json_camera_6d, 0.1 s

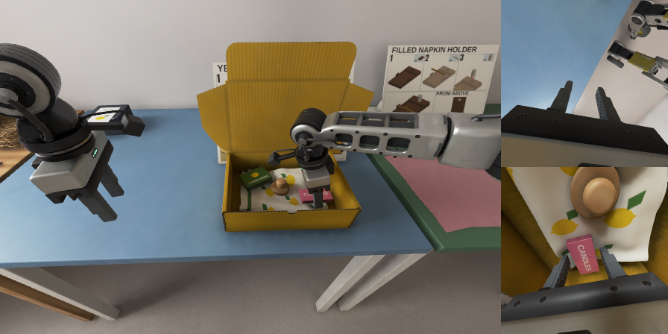R 170 71 528, 26 70 66, -3 -68 73, 57. L -246 62 352, 0 73 68, 24 66 -71, 44. Base. Head 3 43. Camera 437, 0 -73 -68
{"right": {"position": [0.170, 0.071, 0.528], "rotation": [-0.964, 0.214, 0.157, -0.031, -0.677, 0.735], "gripper": 0.057}, "left": {"position": [-0.246, 0.062, 0.352], "rotation": [0.970, -0.164, 0.177, 0.241, 0.659, -0.712], "gripper": 0.044}, "base": [0.000, 0.000, 0.000], "head": [0.050, 0.750]}

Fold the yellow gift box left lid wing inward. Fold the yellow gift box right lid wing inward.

{"right": {"position": [0.170, 0.065, 0.522], "rotation": [-0.964, 0.214, 0.157, -0.031, -0.678, 0.735], "gripper": 0.057}, "left": {"position": [-0.245, 0.054, 0.355], "rotation": [0.970, -0.164, 0.177, 0.241, 0.659, -0.712], "gripper": 0.044}, "base": [0.000, 0.000, 0.000], "head": [0.048, 0.750]}
